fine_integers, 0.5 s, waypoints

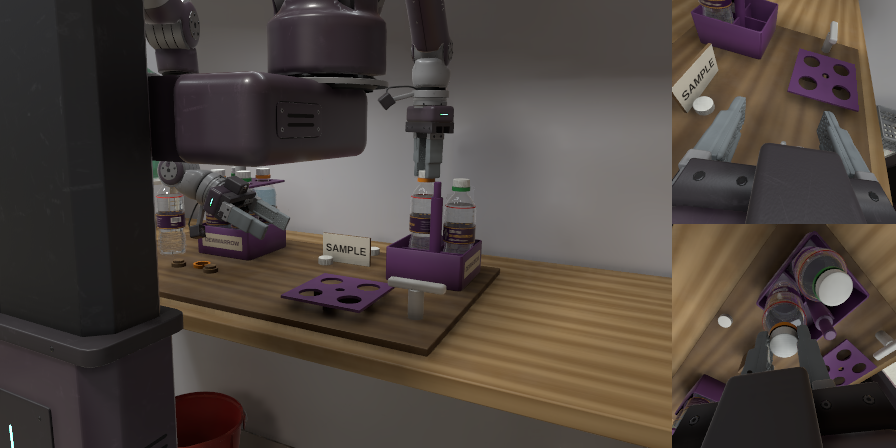R 552 -142 209, 0 1 -100, -62 -78 0, 29. L 363 94 112, 11 -90 -42, -99 -13 1, 80. Base. Camera -447 -482 315, 86 47 -20, 48 -88 0
55230,-14157,20930,-29601,10339,93,2924,36269,9373,11211,16385,-14347,10379,7973,0,0,0

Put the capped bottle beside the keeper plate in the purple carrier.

55154,-14159,19700,-29598,10336,74,4425,36206,9378,11235,16375,-14347,10387,7973,-1,-16,0
